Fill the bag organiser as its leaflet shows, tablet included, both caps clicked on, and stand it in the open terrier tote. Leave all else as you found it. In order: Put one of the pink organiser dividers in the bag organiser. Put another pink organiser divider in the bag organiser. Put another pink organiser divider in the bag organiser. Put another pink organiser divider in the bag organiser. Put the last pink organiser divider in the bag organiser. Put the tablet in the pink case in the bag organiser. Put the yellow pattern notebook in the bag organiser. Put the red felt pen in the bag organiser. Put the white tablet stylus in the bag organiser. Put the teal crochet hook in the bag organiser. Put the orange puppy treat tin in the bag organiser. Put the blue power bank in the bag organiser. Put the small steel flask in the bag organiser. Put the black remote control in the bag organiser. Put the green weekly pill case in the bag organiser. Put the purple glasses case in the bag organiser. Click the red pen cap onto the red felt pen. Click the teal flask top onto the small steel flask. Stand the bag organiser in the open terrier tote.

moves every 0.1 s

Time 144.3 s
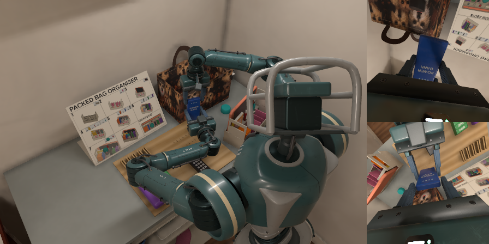C546 R513703476499600499405499468060e587663476 L511717477469500595405500469057e465705387

R500500500500500500460
R500500500500500500490
R500500500500500500490
R500500500500500500490
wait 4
L500499500500499500514
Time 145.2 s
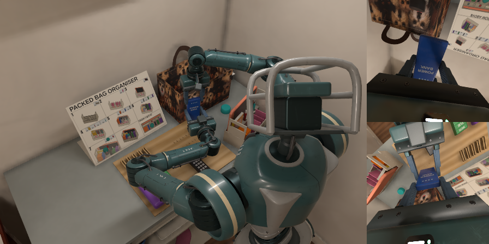C546 R513703476499600499405499468058e587663476 L511717478469500595405500469057e465705387

hold
L500500500500500500500
hold
hold
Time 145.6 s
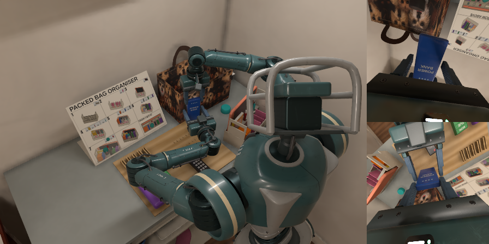C546 R513704476499600499405499468058e587663476 L511717478468500595405500468071e465705388

hold
L502501493
L506502481499500499500
L507506474495499497500e498505494
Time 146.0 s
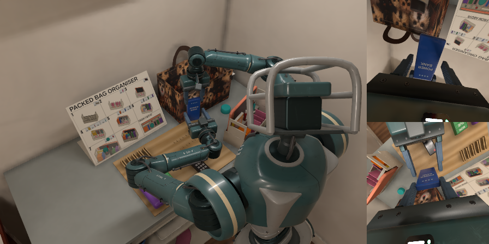C546 R513704476499600499405499468058e587663476 L513717473468502595405501468071e465706386

L506512475489497494500e499504496
R506498501500495500500 L504520480482496490500e501505498
R517497503500485500500 L502528483475495486500e503507499
R530496505500474500500 L501533484471494484500e504507500
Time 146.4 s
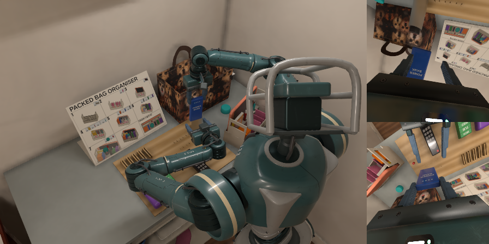C546 R518703477499600499411499455058e590663476 L514727464465534587408506461071e465708385

R540494507501464500500 L502533484469494484500e505506501
R547493507501458500500 L502533483469494483500e506507501
R549493507500456499500 L502533482469493483500e507507502
R549493508500455499500 L503532481469493483500
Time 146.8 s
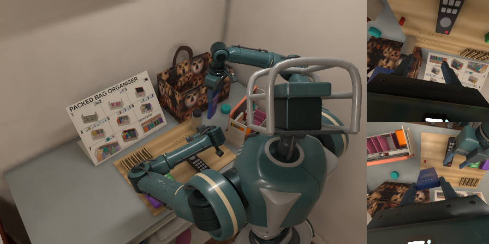C546 R537700480499600499452499412058e607664480 L515740457471575560414507450071e467711385

R549494508500455499500 L504531481469494483500
R549494508501455499500e545500497 L504530480469494483500
R549494508501455499500e546494493 L504529479469494483500
R549494508500456500500e547496490 L504525481472494484500
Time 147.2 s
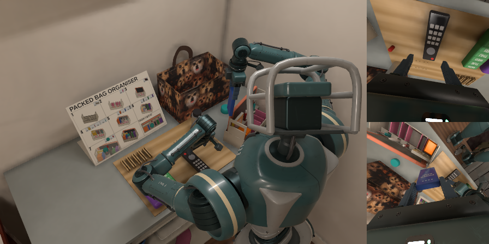C546 R558698483499600500515500401058e627664479 L516753449490598518420503440071e471715386

R548498508500456500500e545503488 L504520485477495487500e507504503
R543504507501460500500 L502513490485497492500e502498504
R534513505501468499500
R524519503500477499500 L500501499498500499500
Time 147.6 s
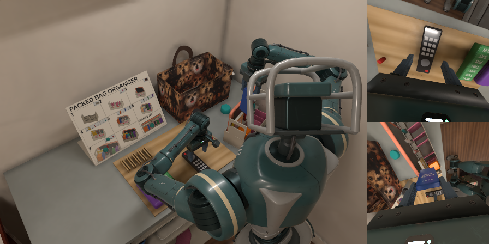C546 R574702485499600500562501422058e644667474 L517757445499600500423499436071e472716387

R516522502500484499500
R513532503500488500500
R513547502500489500500
R511551501500490500500
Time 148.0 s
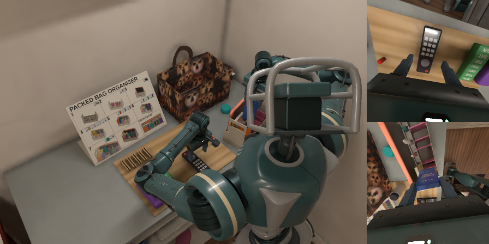C546 R580718486499600500575501434058e651673470 L517757445499600500423499436071e472716387

R507543501500493500500
R503527500
R502512500500499500500
hold
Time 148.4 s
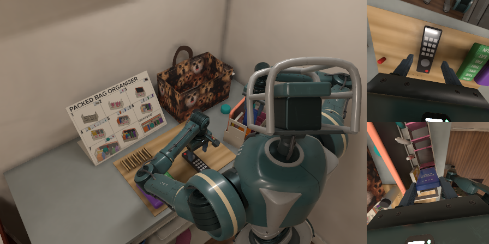C546 R581728487499600500579501438058e654677469 L517757445499600500423499436071e472716387

R500498500
hold
hold
R499503500499500500500
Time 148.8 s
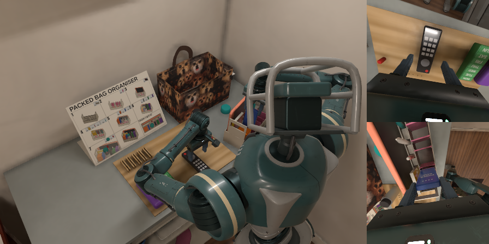C546 R581727487499600500578501438058e654677468 L517757445499600500423499436071e472716387

R498507500498499499500
R499511500
R499512500
R500513500
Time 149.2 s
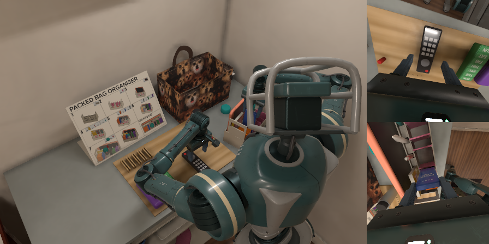C546 R581732487500600499579499439058e653678469 L517757445499600500423499436071e472716387

R500512500
R500508500
hold
hold
hold
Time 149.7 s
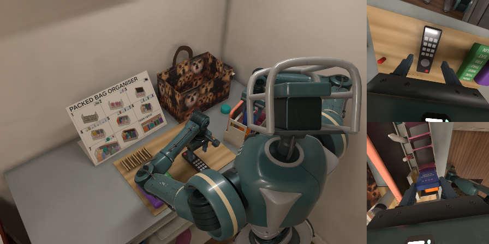C546 R581735487500600498579499439058e653679469 L517757445499600500423499436071e472716387

R500507500
R500515499
R501521499
R501522500
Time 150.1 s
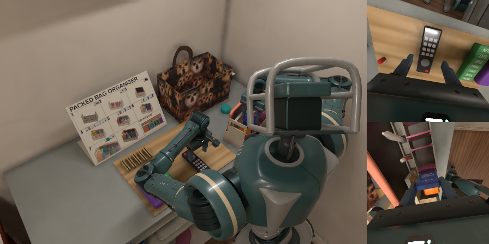C546 R581741487500600499579499439058e653680469 L517757445499600500423499436071e472716387

R500521500
R500517499
R500509499
R500502500500499501500
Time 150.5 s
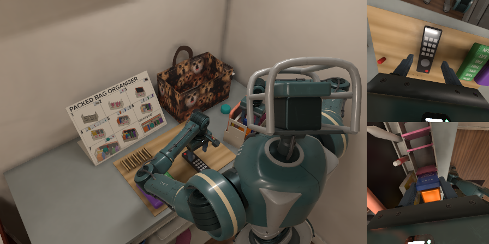C546 R581748486500600499579499439058e652683469 L517757445499600500423499436071e472716387

hold
R500499500500500500500
hold
hold
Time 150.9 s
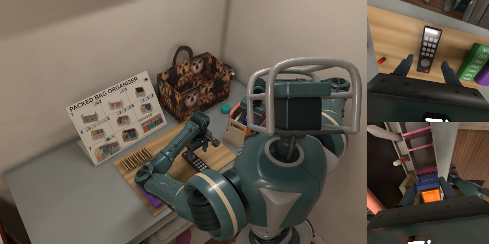C546 R581748487500600498579499439058e652683469 L517757445499600500423499436071e472716387

R500500500500500500510
R500500500500500500506
hold
hold
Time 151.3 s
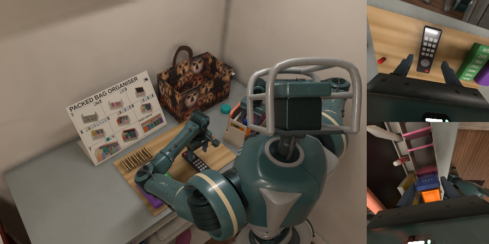C546 R581748487500600499579499439064e652683469 L517757445499600500423499436071e472716387

hold
hold
R500498500
R501486500
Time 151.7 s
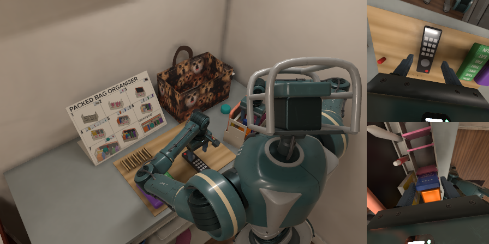C546 R581748487500600498579499439064e652682469 L517757445499600500423499436071e472716387

R501474500
R501470500
R500472500
R498472501500501500500
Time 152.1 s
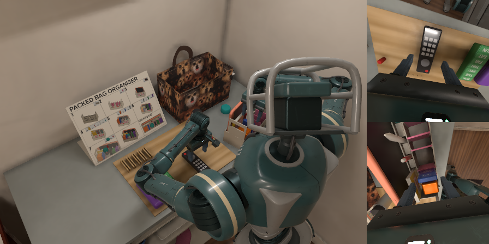C546 R581736487500600499579500439064e654680469 L517757445499600500423499436071e472716387

R495472501e494489504
R493476502500501500500
R491480502500502500500
R480483504500505500500
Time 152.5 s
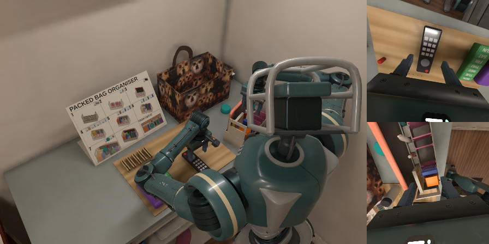C546 R579726487499600499578500437064e651676470 L517757445499600500423499436071e472715387

R467484508500508500500
R451490511500511500500
R441497514500514500500
R435502515500515500500
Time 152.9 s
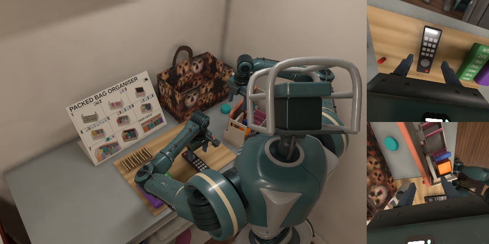C546 R560722492499600499568499426064e633676478 L517757445499600500423499436071e472716387

R434504515501516500500
R435507514501516500500e434498505
R437512514501515500500
R442522514501513500500
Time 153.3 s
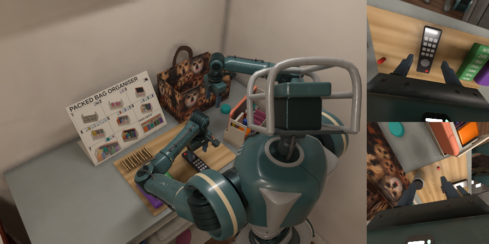C546 R533724498500600499550499413064e605675480 L517757445499600500423499436071e472716387

R451532512501511501500
R465533509501508501500
R478527506501506501500
R490516503
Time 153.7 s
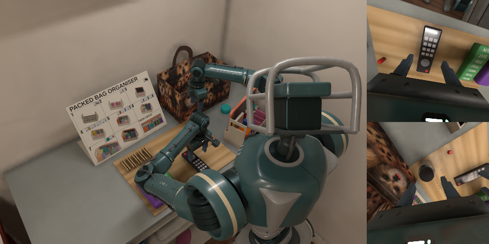C546 R517736502500600499538499408064e587681476 L517757445499600500423499436071e472716387

hold
R500501501501500500500
hold
hold
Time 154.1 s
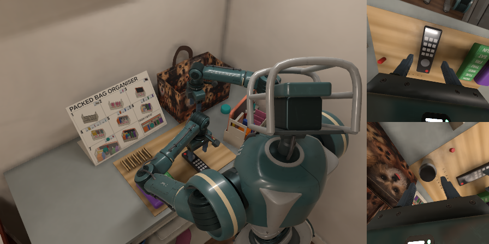C546 R516738502500600500537500407064e586682476 L517757445499600500423499436071e472716387

R505505501
R509511502
R509516502
R505517501
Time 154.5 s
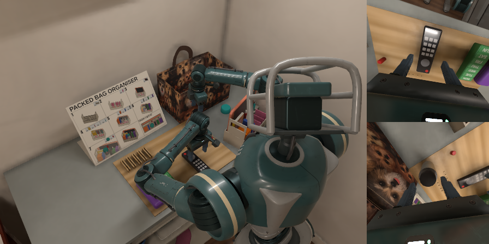C546 R519741503500600500537500407064e589684477 L517757445499600500423499436071e472716387

R502517500
R501514500500500501500
R500508500
R500503500
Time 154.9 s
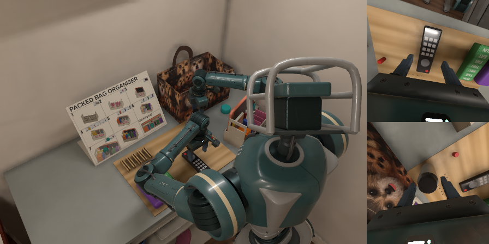C546 R520747503499600500537500407064e590687476 L517757445499600500423499436071e472716387

hold
hold
R500500500500500500460
R500500500500500500460
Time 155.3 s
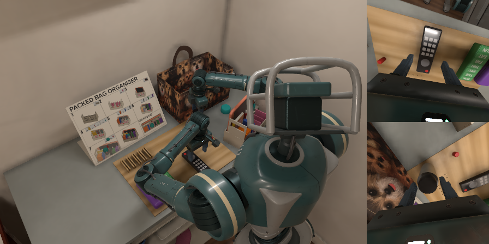C546 R520747503499600500537500407054e590687476 L517757445499600500423499436071e472716387

R500500500500500500460
R500500500500500500460
R500500500500500500460
R500500500500500500490
R500500500500500500490
R500500500500500500490
R500498500
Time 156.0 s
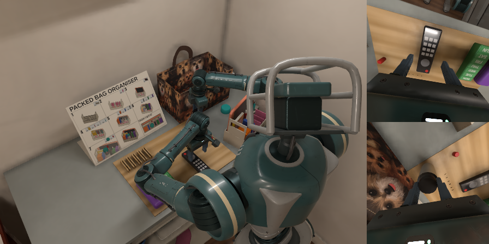C546 R520747503499600500537500407042e590687476 L517757445499600500423499436071e472716387

R500486500e500489502
R502470500
R506453500500499500500
R513444499500497500500
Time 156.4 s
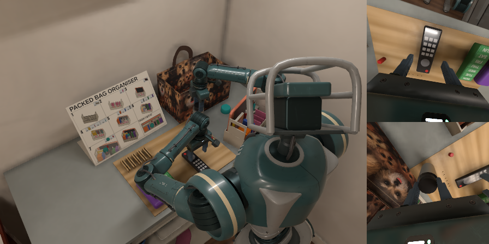C546 R521734502499600500538500408042e592681478 L517757445499600500423499436071e472716387

R525441498500494500500
R536444497500492500500
R544448497500491500500e543476505
R548452496500490499500
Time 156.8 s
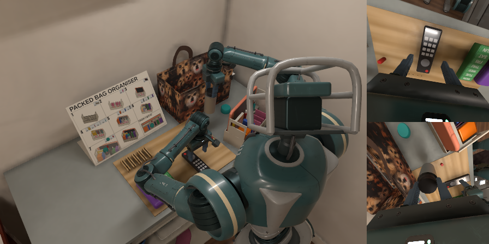C546 R537711501498600500549501413042e605671480 L517757446499600500423499436071e472716387

R552456495500488499500
R556460495499487500500
R561470496499487500500e553491493
R565482495500486499500e559490487
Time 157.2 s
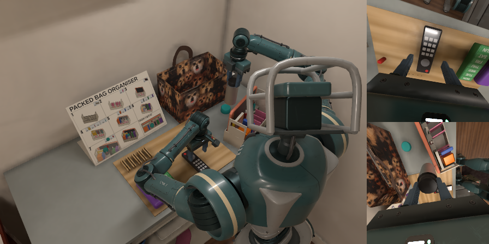C546 R560697499499600500564501423042e626665479 L517757446499600500423499436071e472715387

R564496494500486499500e557498484
R558507495499487500500e552508482
R544517496499490500500e540512484
R530523497500493499500e529512487
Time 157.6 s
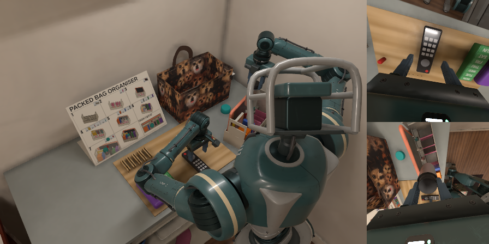C546 R582701496499600500576501435042e647667472 L517757445499600500423499436071e472716387

R518525498500496499500e520509490
R513526499500498500500
R510538499500498500500
R509549499500498500500
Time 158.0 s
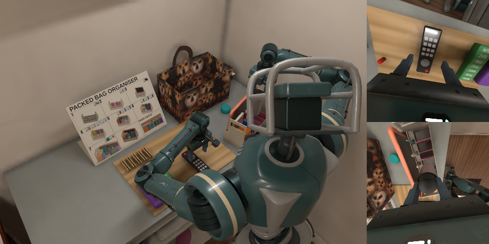C546 R587715496499600500578501438042e655671468 L517757445499600500423499436071e472716387

R506547499
R503534499499499500500
R501517500
hold
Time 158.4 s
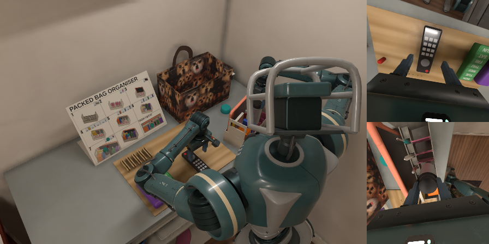C546 R588727496499600499579500439042e657675467 L517757446499600500423499436071e472716387

R500500500
hold
L500501500500500500494
R499503499 L500509500
R498507498501500501500 L500518500
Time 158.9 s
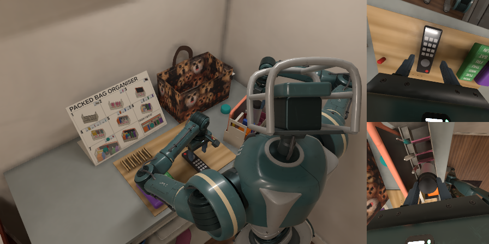C546 R588728496499600499579500438042e657675467 L517759446499600500423499436065e472716387

R498510498 L500523499501500500500
R499511499 L500521499
R500513499 L500512500
R500515499 L500505500
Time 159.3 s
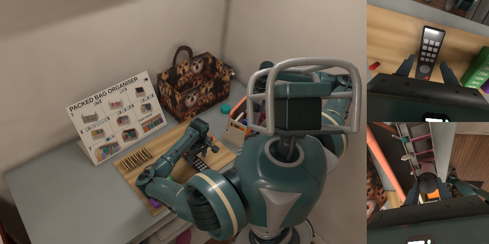C546 R588733495498600500579501438042e657677466 L517767445499600501423500436065e473719385

R500510500
R500503500
hold
hold
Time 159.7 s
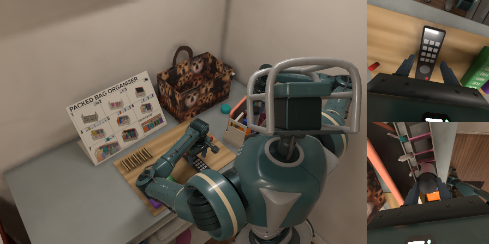C546 R588736495498600500579501438042e657677466 L517767445499600501423500437065e473719385

R500511500 L500507500
R500524500 L500515500500499500500
R500531499 L500519500
R500527500 L500517501
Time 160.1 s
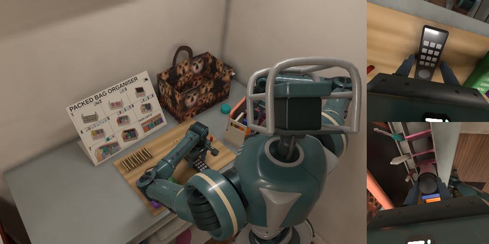C546 R588745495499600500579501438042e657679467 L517773445499600501423500436065e474721384

R500516500 L500511500
hold
hold
hold
hold
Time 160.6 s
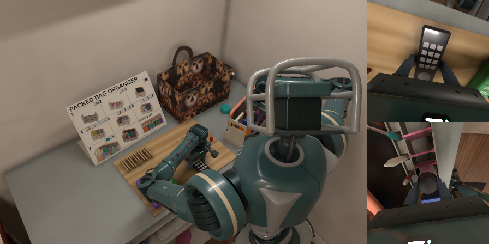C546 R588748495498600500579501438042e656681467 L517775445499600501423500436065e475722383

R500500500499500500510 L500500500499500500460
R500500500499500499509 L500500500499500500460
L500499500500500500460
L500499500500500500460
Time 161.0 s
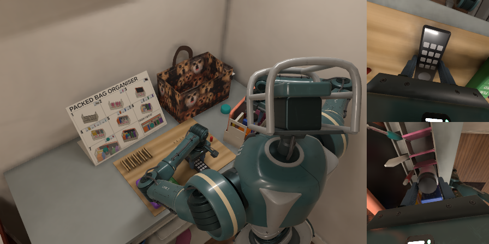C546 R588748495499600499579500438051e655681467 L517774445499600500423499436051e475722384

L500500500500500500490
L501500500500500500490
R500497500 L500498500501500500490
R500485499 L500486501502500501500
R499471499500502500500 L499474504504501503500
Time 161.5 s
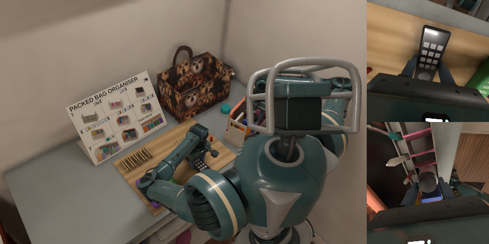C546 R588746495499600499579500438051e656680467 L517773445499600501423500436051e474722384

R491459498500508500500 L498468511511503506500
R481453496500516500500 L495470517518504510500e490486503
R467452491500526500500 L494470522524505514500
R457455488500535500500e466487520 L494469524527505516500
